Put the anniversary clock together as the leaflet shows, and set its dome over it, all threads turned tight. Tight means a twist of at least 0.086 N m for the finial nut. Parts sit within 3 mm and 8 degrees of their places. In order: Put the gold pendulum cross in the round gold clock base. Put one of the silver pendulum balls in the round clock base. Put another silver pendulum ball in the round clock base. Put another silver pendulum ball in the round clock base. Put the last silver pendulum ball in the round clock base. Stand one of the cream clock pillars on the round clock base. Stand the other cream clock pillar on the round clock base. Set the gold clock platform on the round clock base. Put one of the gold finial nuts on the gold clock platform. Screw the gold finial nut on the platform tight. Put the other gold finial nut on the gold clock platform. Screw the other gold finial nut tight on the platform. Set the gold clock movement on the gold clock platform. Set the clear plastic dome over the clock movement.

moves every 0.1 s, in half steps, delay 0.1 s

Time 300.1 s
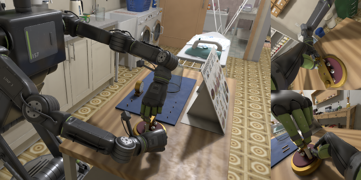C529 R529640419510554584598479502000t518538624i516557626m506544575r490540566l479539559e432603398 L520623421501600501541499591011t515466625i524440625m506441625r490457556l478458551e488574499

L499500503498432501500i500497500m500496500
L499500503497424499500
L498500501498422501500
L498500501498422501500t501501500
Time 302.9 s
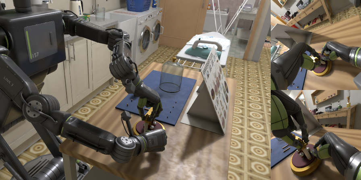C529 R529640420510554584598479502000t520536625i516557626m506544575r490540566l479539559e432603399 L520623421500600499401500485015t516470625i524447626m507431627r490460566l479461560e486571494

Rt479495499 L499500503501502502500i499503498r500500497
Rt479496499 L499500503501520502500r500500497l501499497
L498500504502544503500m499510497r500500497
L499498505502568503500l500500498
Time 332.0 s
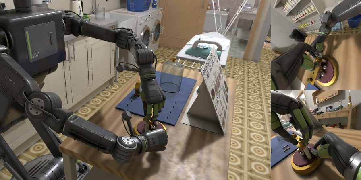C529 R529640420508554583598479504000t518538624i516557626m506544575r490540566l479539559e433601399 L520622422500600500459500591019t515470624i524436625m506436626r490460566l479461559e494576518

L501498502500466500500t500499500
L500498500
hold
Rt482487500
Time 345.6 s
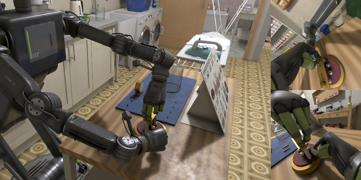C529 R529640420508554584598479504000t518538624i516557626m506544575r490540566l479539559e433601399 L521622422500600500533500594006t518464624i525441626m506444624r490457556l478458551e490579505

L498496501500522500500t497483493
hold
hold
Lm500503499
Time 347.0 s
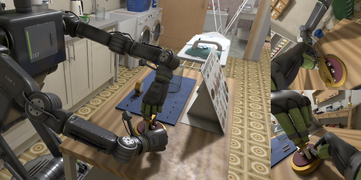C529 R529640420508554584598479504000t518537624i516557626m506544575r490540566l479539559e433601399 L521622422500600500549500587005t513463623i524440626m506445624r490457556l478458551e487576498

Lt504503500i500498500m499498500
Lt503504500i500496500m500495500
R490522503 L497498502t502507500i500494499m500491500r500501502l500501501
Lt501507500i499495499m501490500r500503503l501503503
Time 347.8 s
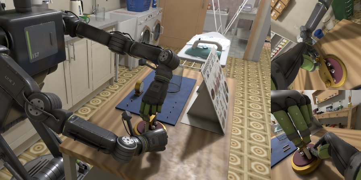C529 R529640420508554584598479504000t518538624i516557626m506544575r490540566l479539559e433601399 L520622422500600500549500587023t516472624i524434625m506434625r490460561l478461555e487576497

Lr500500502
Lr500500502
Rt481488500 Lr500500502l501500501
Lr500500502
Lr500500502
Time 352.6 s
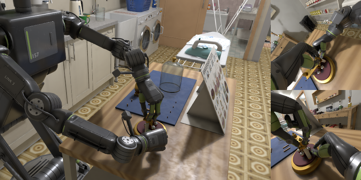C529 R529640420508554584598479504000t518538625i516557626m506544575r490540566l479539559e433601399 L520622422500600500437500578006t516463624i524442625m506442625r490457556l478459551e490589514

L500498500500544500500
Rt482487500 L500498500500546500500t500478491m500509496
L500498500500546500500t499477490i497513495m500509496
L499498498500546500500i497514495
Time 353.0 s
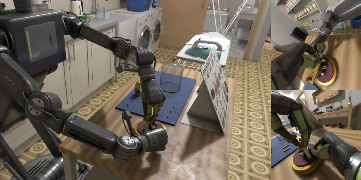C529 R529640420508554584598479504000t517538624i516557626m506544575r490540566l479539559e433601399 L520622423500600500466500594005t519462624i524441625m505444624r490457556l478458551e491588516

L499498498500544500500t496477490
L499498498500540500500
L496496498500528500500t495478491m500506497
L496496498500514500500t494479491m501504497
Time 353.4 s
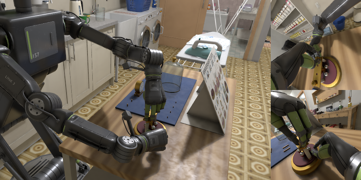C529 R529640420508554583598479504000t518537624i516557626m506544575r490540566l479539559e433601399 L520622422500600500495500600004t520462624i524440626m505446624r490457556l478458551e491587514

hold
Lt493481492i498514495m501503498
Rt483488501
Rt483489501 L498498501
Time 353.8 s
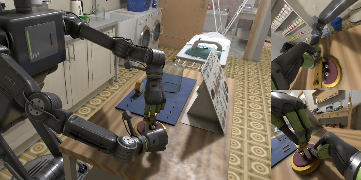C529 R529640420508554584598479504000t518537624i516557626m506544575r490540566l479539559e433601399 L521622423500600500499500600004t520462624i525440626m506445624r490457556l478458551e490586513

Lt492481492m500503499
hold
hold
hold
Lt504483494i496515494m500505498
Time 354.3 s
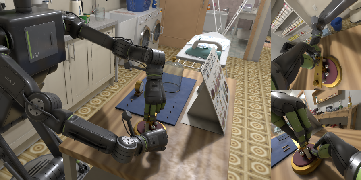C529 R529640420508554583598479504000t518538624i516557626m506544575r490540566l479539559e433601399 L521622423500600499499501600003t510460623i525440626m506445624r490457556l478458551e490586513

Lt509487496i496516494m500505498
Lt511486496i497511496m500507497
Lt511486495
Lt511489495i497509496m499505497r500500501
Lt510500499i498503498m499498499r500502503l500500502
L498500504t509513502i499496499m500491501r500502506l501503505
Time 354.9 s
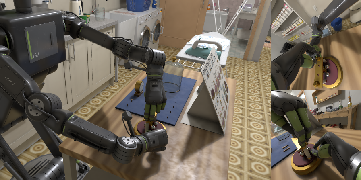C529 R529640420508554584598479504000t518538625i516557626m506544575r490540566l479539559e433601399 L521622422500600499499501600000t506456621i525441626m506445624r490457556l478458551e490586513

Lt508517503i500494500m501489502l501503507
Rt482488500 Lt509516503i499494500l501502506
Lr500500502
Lt501502501i499499500m500499500r500500502l500500502
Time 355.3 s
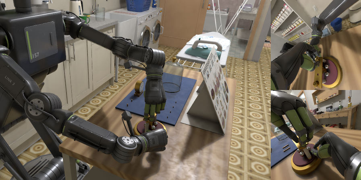C529 R529640420508554583598479504000t518538624i516557626m506544575r490540566l479539559e433601399 L520622422500600499499501600021t514471624i524436625m507435626r490459562l479461558e490586513

Lr500500502
Lt499497500r500500502
Lr500500502
Rt482487500
hold
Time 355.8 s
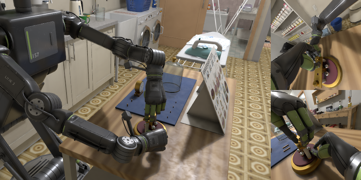C529 R529640420508554583598479504000t518538624i516557626m506544575r490540566l479539559e433601399 L521622422500600500499500600023t515472624i524435625m507434626r490459565l479461560e490586513

hold
hold
hold
Rt482488501
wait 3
L500498500
hold
hold
Rt481488501
hold
R492520502t481488500 L498496501t500506500i500494500m500494499
R489504502496502500500 L497478499t500511500i500489500m500489499
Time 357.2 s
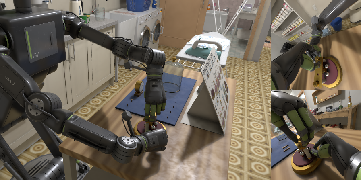C529 R529640420508554584598479504000t518538625i516557626m506544575r490540566l479539559e433601399 L521622422500600500499500600023t515472624i524435625m507434626r490459566l479461560e490586513

R488488500496506500500t481487500 L497454502500498500500m500490500
R481486491493512500500t484488500 L493428516499492503500
R475492485492518498500t489491500 L492416537497486506500
R472498484492520495500t494494500 L490428566493478509500i500499500
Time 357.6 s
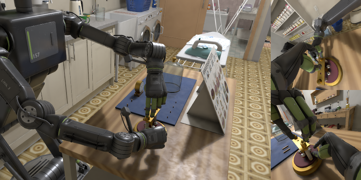C529 R528637419512557582598479500002t508533625i516557626m506544575r490540566l479539559e426608394 L520614424499600500496500600043t515482624i524424625m507424625r490459566l479461560e492583514

R473500486494522497500t497496500 L490450589491472512500
R477494488494522497500t508505500 L493470597489468513500
R478494487492520495500t512509500 L493480597489468513500e495514601
R477494485492520495500t511509499 L491490591490468515500e486516599
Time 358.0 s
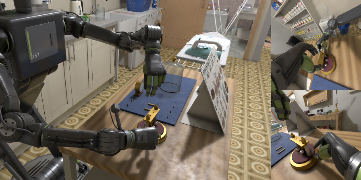C529 R524637415526560575596477485007t504528625i516557626m506544575r490540566l479539559e412615388 L519602440493599492476506597045t515483624i524423625m507423626r490459566l479461560e494584533

R477496485494520497500 L491496587490468515500e481514593
R477496485495520496500 L492500584490468515500
R479494484495520496500 L492502584490468515500
R478496487494520497500 L492504584489468513500
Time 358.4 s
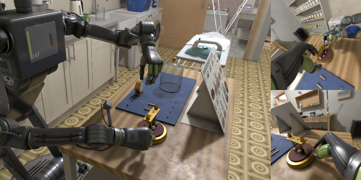C529 R520637412539563567592473472000t515537624i516557626m506544575r490540566l479539559e403617383 L517600459486597482452509587045t515483624i524423625m507423626r490459566l479461560e490587554

R478496487494520497500 L492506584489466513500
R480496486492520495500 L491508582490468515500
R480496486492522495500 L492512584490468515500
R480496486494522497500 L492516588491466512500
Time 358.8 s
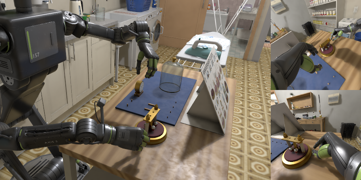C529 R516636408550565557586468460000t515537624i516557626m506544575r490540566l479539559e395621383 L515602477481594470431509572045t515483624i524423625m507423626r490459566l479461560e480587574

R480496486494520497500 L489520590491468512500
R479498484492520495500 L488528593489470513500
R479498484492520495500 L490540592491470512500
R479498484494520497500 L491556580494474510500
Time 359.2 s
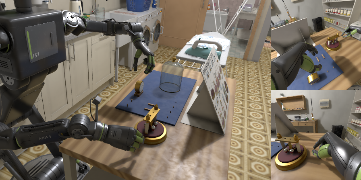C529 R512636405560566545578463449000t515537624i516557626m506544575r490540566l479539559e389629391 L514607497481589458415506552045t515483624i524423625m507423626r490459566l479461560e464578595

R481498483494522497500 L493568562495482508500
R481498483494522497500 L494562536496490505500
R482498485494520497500 L496546514
R483498487495518496500 L499526503
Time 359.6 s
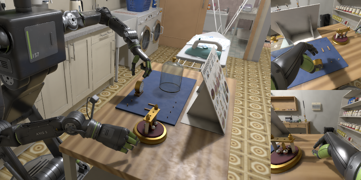C529 R509635401568566531568459439000t515537624i516557626m506544575r490540566l479539559e386635402 L513620510482586452408503539045t515483624i524423625m507423626r490459566l479461560e454564603

R485498490495514496500
R490496494496508498500 L497498499
hold
hold
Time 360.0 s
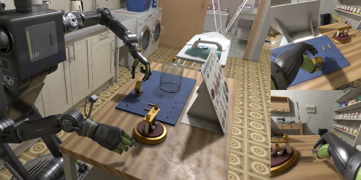C529 R506635399572566522560455434000t515537624i516557626m506544575r490540566l479539559e384638410 L513623511482586452408503539045t515483624i524423625m507423626r490459566l479461560e454565603

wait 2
R497498499
R499500498 L496496498
hold
L496496498
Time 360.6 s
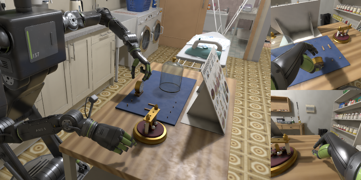C529 R506635398572566522560455434000t515537624i516557626m506544575r490540566l479539559e384638410 L513623511482586452408503539045t515483624i524423625m507423626r490459566l479461560e454565603

hold
hold
L504506500
L509518499501502497500
L506526499
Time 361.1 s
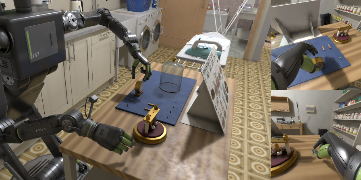C529 R506635398572566522560455434000t515537624i516557626m506544575r490540566l479539559e384638410 L513624511483586452408503539045t515483624i524423625m507423626r490459566l479461560e454566602

L502528499
L499526498
L496522498
L497512499
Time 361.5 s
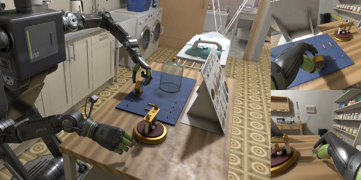C529 R506635399572566522560455434000t515537624i516557626m506544575r490540566l479539559e384638410 L514631510483586452408504539045t515483624i524423625m507423626r490459566l479461560e455570602

hold
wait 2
Lt500495500i500505500m500505500
hold
Lt500495500m500506500
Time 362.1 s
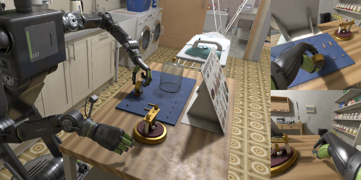C529 R506635399572566522560455434000t515537624i516557626m506544575r490540566l479539559e384638410 L514632511483586452408504539043t515482624i524424625m507424626r490459566l479461560e456571601

Lt499495500i500504500m500506500
Li500504500m500506500
Lt500496500i500504500m500506500
Lt500495500i500504500m500506500
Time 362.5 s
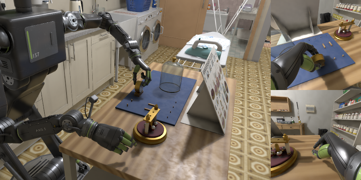C529 R506635398572566522560455434000t515537624i516557626m506544575r490540566l479539559e384638410 L514632511483586452408504539030t515476625i524430625m507432626r490459566l479461560e456571601

Lt500495500i500504500m500506500
Lt500500499i500504500m500501499
Lt500500499i500505500
Lt500493498i500501499m499505498
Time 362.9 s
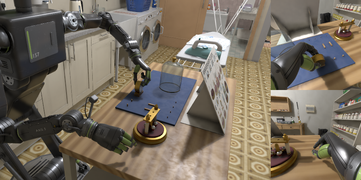C529 R506635398572566522560455434000t515537624i516557626m506544575r490540566l479539559e384638410 L514632511483586452408504539024t515474625i524434625m507435626r490459566l479461560e456571601

Lt502482496i499505498m499510497r500500498l500500498
Lt503473492i499508497m499513495r500500497l501500497
Lt503472491i498511497m499514494
Lr500500497l501499497
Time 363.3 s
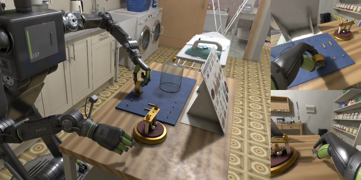C529 R506635398572566522560455434000t515537624i516557626m506544575r490540566l479539559e384638410 L514632511483586452408504539022t515472624i524435625m506436626r490459564l479461558e456571601

Lt502474491i498512496m500515494r500500497
Ll500500498
Lr500500497l500500498
hold
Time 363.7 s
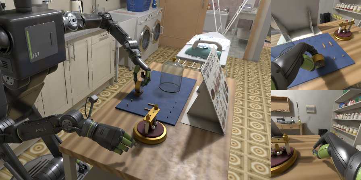C529 R506635399572566522560455434000t515537624i516557626m506544575r490540566l479539559e384638410 L514632511483586452408504539021t515472624i523435625m507436626r490459561l479460555e456571601

L497486499r500499497l500499498
L497466499
L499442491
L500420477i499511497r499499498l500499498
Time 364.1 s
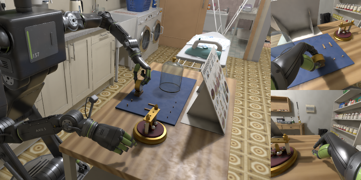C529 R506635399572566522560455434000t515537624i516557626m506544575r490540566l479539559e384638410 L514629511483586452408504539021t515472624i523436625m507436626r490459558l479460553e455569602

L502414457
L505420439e538550470
L508430423500502500500e556566453
L510440415e568568434
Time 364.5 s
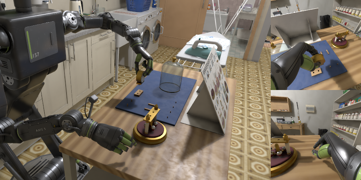C529 R506635399572566522560455434000t515537624i516557626m506544575r490540566l479539559e384638410 L515612502483586452408504539021t515472624i524436625m507436626r490458556l478459551e459574599

L511446410500502500500e575560418
Re499498494 L510454408e573542411
L510458403500502500500
L509462402
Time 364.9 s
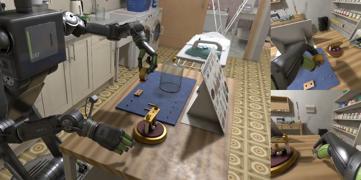C529 R506635399572566522560455434000t515537624i516557626m506544575r490540566l479539559e384638409 L518601483482586453409503541021t515472624i524436625m507436626r490458556l478459551e475586582

L509466402500502500500
L511470401
L512476402499502498500
L510482399
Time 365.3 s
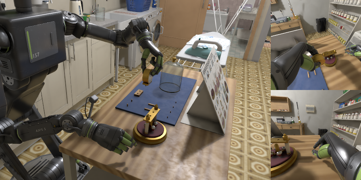C529 R506635398572566522560455434000t515537624i516557626m506544575r490540566l479539559e384638409 L521594462481586453409502542021t515472624i524436625m507436626r490458556l478459551e487588560

L511492401500502500500
L510508403
L509532420
L506558448497500499500
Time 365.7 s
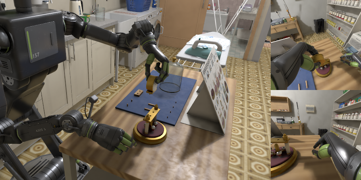C529 R506635398572566522560455434000t515537624i516557626m506544575r490540566l479539559e384638409 L524593439479586454410502544021t515472624i524436625m507436626r490458556l478459551e492587538

L504568475e489530490
L501558495
L499534503
L498512504
